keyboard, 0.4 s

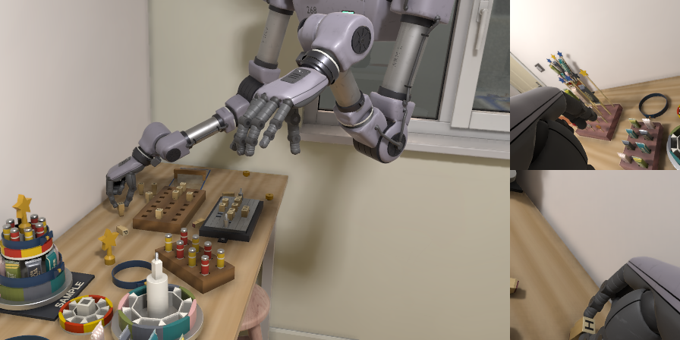R -366 577 1312, -5 100 -2, -97 -5 -25, 6, tips 15 31 125, 22 61 126, 5 44 74, -11 40 66, -27 38 59. L 33 225 765, -14 99 -10, 81 17 57, 96, tips 15 12 123, 26 -105 124, 5 -106 125, -16 -106 122, -40 -102 103. Base. Camera 620, 2 33 94, 100 -5 0

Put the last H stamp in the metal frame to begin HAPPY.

R> r3 x6 thumb 1 11 -4 index -1 -12 -4 middle 0 0 -2 ring 0 -1 -2 little 0 0 -2
